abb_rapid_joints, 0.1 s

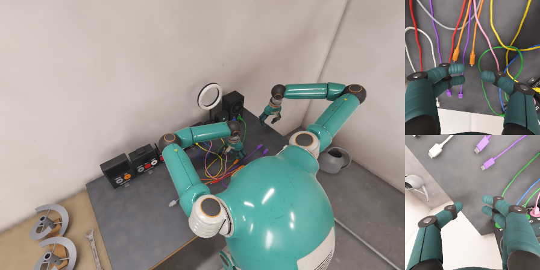R joints 104 114 -85 129 95 -75 -27, 379 -405 146, 13 -6 -99, 42 91 0, 34, tips 0 -26 146, 12 25 146, -12 25 147. L joints 114 22 -82 104 87 -74 -60, 349 -135 82, 4 -16 -99, 97 23 0, 24, tips 0 21 130, 12 -20 131, -12 -20 131. Torso joints 428. Base. Camera -175 375 994, 60 -36 -72, -56 -82 -6
T_ROB_R: MoveAbsJ [103.8,113.6,-85.2,128.7,95.4,-75.4,-26.5], vmax, fine, tool0;
T_ROB_R: g_MoveTo 34.3;
T_ROB_R: Set_thumb [0.0,-26.4,145.7];
T_ROB_R: Set_index [11.5,24.9,146.4];
T_ROB_R: Set_middle [-11.5,25.0,146.6];
T_ROB_L: MoveAbsJ [113.8,21.9,-81.8,103.6,87.2,-73.7,-60.1], vmax, fine, tool0;
T_ROB_L: g_MoveTo 24.0;
T_ROB_L: Set_thumb [0.0,21.2,129.8];
T_ROB_L: Set_index [11.5,-19.8,130.7];
T_ROB_L: Set_middle [-11.5,-19.8,130.7];
Set_torso [427.7];
Set_base [0.0,0.0,0.0];

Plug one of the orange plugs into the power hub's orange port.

T_ROB_R: MoveAbsJ [103.8,113.6,-85.1,128.7,95.4,-75.4,-26.5], vmax, fine, tool0;
T_ROB_R: g_MoveTo 34.6;
T_ROB_R: Set_thumb [0.0,-26.5,145.6];
T_ROB_R: Set_index [11.5,25.0,146.3];
T_ROB_R: Set_middle [-11.5,25.5,146.5];
T_ROB_L: MoveAbsJ [112.2,21.3,-83.0,103.1,85.8,-72.7,-60.7], vmax, fine, tool0;
T_ROB_L: g_MoveTo 24.6;
T_ROB_L: Set_thumb [0.0,21.2,129.9];
T_ROB_L: Set_index [11.5,-20.1,130.8];
T_ROB_L: Set_middle [-11.5,-20.1,130.8];
